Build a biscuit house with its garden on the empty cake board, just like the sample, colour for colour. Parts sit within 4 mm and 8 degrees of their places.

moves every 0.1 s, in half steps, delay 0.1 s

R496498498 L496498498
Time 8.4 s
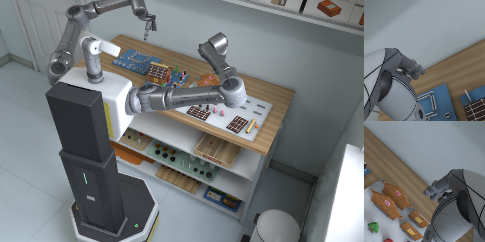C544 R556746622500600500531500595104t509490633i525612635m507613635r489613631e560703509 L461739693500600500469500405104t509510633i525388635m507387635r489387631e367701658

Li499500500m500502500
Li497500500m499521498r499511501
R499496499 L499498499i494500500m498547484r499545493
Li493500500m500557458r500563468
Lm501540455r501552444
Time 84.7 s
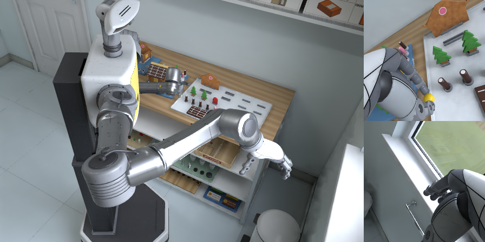C544 R569693403500600500600500503104t509490633i525612635m507613635r489613631e465650361 L508795621501600500476501403004t516463633i518435634m507451568r489453560e417769605

L443458559519486496500t500493498e454476518
L433466571521482496500t500493498e441470519
L428470575524480497500t500493498e440468515
L430474574523480498500t500493498e442466511
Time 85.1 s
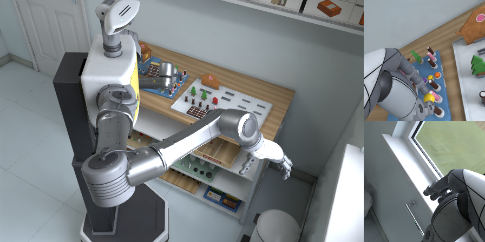C544 R569693403500600500600500503104t509490633i525612635m507613635r489613631e465650361 L496786634502599515487515402004t516463633i518435634m507451568r489453560e409765608

L431474576520482498500t500493498e446466510
L431474576517482501500t500493498e450466508
L431472576516480502500t500493498e456468508
L430472577513480502500t500493498e459466509
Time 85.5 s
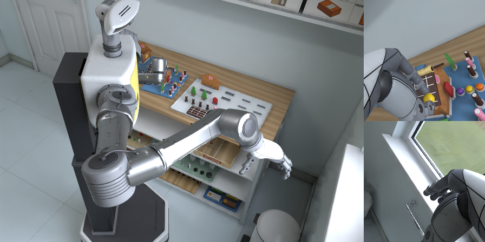C544 R569693403500600500600500503104t509490633i525612635m507613635r489613631e465650361 L481780651500596528501528404004t516463633i518435634m507451568r489453560e396757610

L430474577508480500500t500493498e460468507
L430476577506480500500t500493498e463468507
L429480580503480500500t500493498e467470506
L428486581499480501500t500493498e472472505
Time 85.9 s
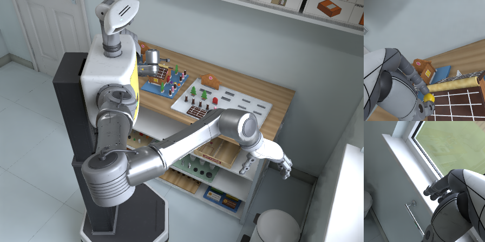C544 R569693403500600500600500503104t509490633i525612635m507613635r489613631e465650361 L466775668495594532515533407004t516463633i518435634m507451568r489453560e387750612

L428494581494482500500t500493498e476474506
L429512580493482498500t500493498e479480504
L432532577492482497500t500493498e487486501
L435546574487482495500t500493498e493492501
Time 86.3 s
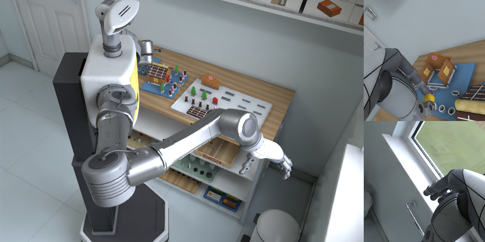C544 R569693403500600500600500503104t509490633i525612635m507613635r489613631e465650361 L451776685492596527528528408004t516463633i518435634m507451568r489453560e382744613

L435554571486482494500t500493498e500496506
L437558570485482492500t500493498e505498509
L437558570483484494500t500493498e509498513
L437558570482484492500t500493498e513498520
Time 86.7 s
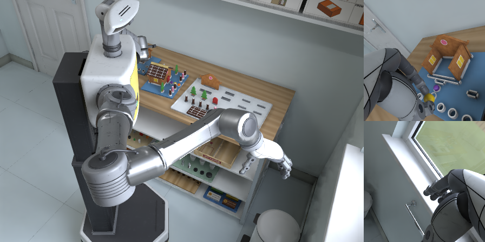C544 R569693404500600500600500503104t509490633i525612635m507613635r489613631e465650361 L437787700494599514541516410004t516463633i518435634m507451568r489453560e381742614

L440560567483484491500t500493498e518498525
L451558556486486491500t500493498
L462556541490490493500t500493498
L478544523496494496500t500493498
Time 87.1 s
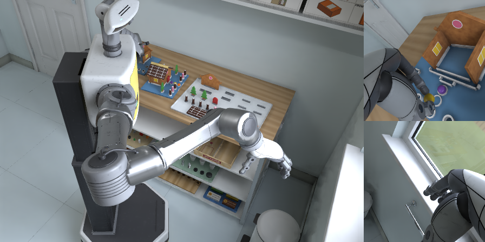C544 R569692404500600500600500503104t509490633i525612635m507613635r489613631e465650361 L426800713499600501551502414004t516463633i518435634m507451568r489453560e385742619

L490528510499498499500t500493498
Lt500493498
L499504499t500493498
Lt500493498
